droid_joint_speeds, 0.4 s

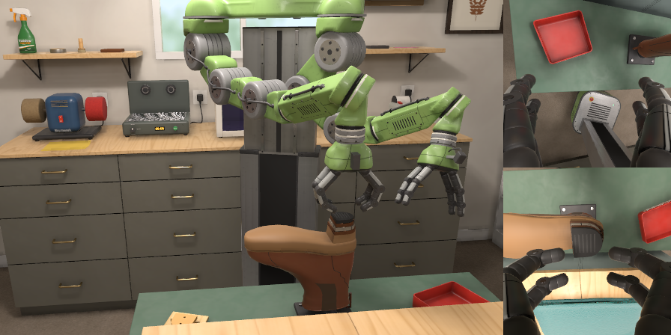R joints -45 57 15 35 129 136 66, 518 239 281, 0 0 -100, -30 95 0, 50, tips 18 -33 132, 18 33 132, -18 33 132, -18 -33 132. L joints 61 -44 87 71 80 -145 115, 317 443 227, 32 -15 -93, 30 -92 25, 126, tips 18 74 147, 18 -74 147, -18 -74 147, -18 74 147. Torso joints 762. Base. Camera 1439 236 649, -93 -20 -29, -21 98 -1

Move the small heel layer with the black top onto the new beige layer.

[-0.03, -0.29, 0.10, 0.20, -0.02, 0.03, 0.01, 0.60, 0.000, 0.000, 0.000, 0.000, 0.000, 0.000, 0.000, 0.000, 0.000, 0.000, 0.000, 0.000, 0.00, 0.01, 0.00, -0.01, 0.00, 0.00, 0.00, 0.00, 0.000, 0.000, 0.000, 0.000, 0.000, 0.000, 0.000, 0.000, 0.000, 0.000, 0.000, 0.000, 0.000, 0.000, 0.000, 0.000]
